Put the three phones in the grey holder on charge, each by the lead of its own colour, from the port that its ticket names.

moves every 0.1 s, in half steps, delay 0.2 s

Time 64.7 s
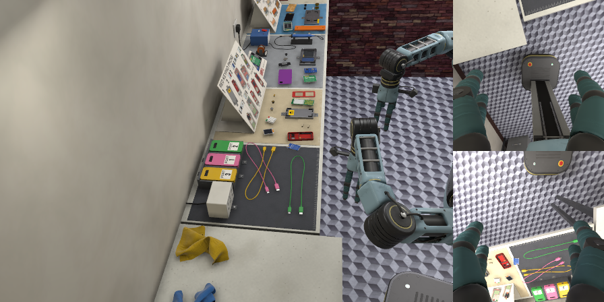C542 R615750561500600500457500410112t519434631i519566631m481566631r481434631e683703595 L577760491500600500543500590112t519566631i519434631m481434631r481566631e578719416

R502500498 L502500498
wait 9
B502499499
B509496497
B518491494
B527486492
B534482489
B541478486
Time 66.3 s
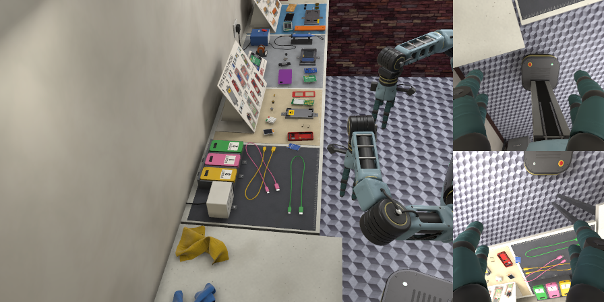C542 R613749565500600500456500410112t519434631i519566631m481566631r481434631e681703598 L574760495500600500544500590112t519566631i519434631m481434631r481566631e575719420

B547475484
R504498501 B552473483
B556471482
L502498500 B557470482
B558470481
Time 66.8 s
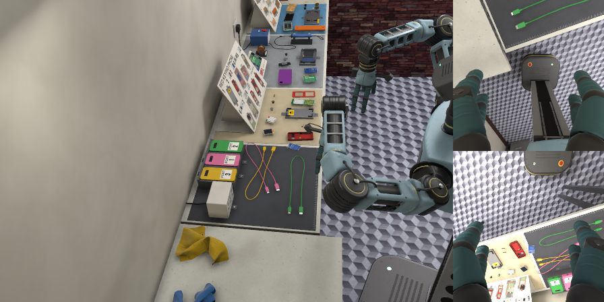C542 R601750591500600500451500413112t519434631i519566631m481566631r481434631e672703618 L559760524500600500549500587112t519566631i519434631m481434631r481566631e557719446

B557470481
B555471482
B550473484
B545476485
B540480487
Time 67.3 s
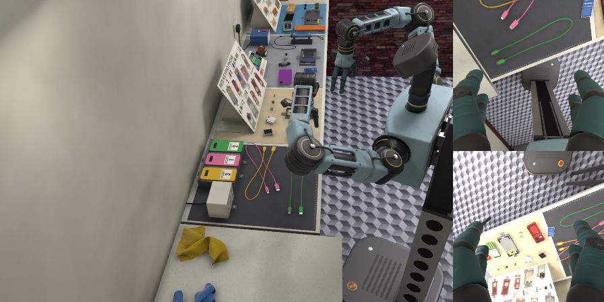C542 R589750624500600500446500416112t519434631i519566631m481566631r481434631e662703646 L542760560500600500555500584112t519566631i519434631m481434631r481566631e535719482

B533484489
B524488492
B515492495
B507496498
hold
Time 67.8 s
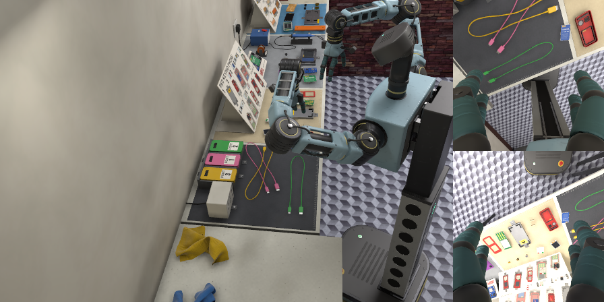C542 R583750644501600499442500418112t519434631i519566631m481566631r481434631e657703664 L534760582500600499558501581112t519566631i519434631m481434631r481566631e522719506

hold
hold
hold
hold
hold
